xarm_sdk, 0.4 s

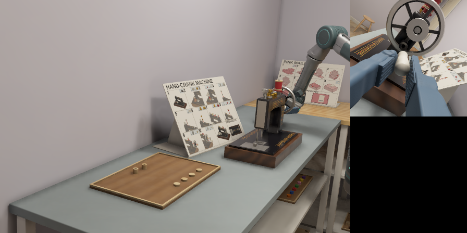R 424 -253 142, 40 91 1, 85 -38 37, 19. Base. Camera 736 1696 521, 9 -97 -23, -99 -10 5
arm.set_servo_cartesian([424.3, -253.4, 142.3, 88.6, -68.3, 157.4])
arm.set_gripper_position(183)
base.move(0.0, 0.0, 0.0)

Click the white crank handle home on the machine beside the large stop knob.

arm.set_servo_cartesian([424.3, -253.4, 142.4, 88.5, -68.3, 157.5])
arm.set_gripper_position(126)
base.move(0.0, -0.1, 0.0)
